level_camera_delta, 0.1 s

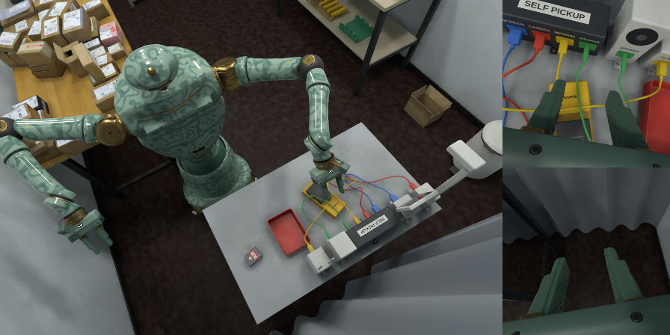R -622 926 170, 43 67 -61, -82 0 -58, 40. L 192 946 340, 29 78 -55, -88 0 -47, 45. Base. Camera 1104, -10 90 43, 99 11 0

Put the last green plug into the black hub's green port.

R500500500 L488480521501500501500 B500500500
